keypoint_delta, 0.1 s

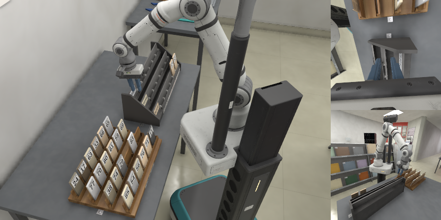R -125 906 1089, 20 98 -4, -95 21 24, 22. Base. Camera 1113, 1 69 72, 100 -1 0

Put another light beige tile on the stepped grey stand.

R477502447500500498500500498 B500500500
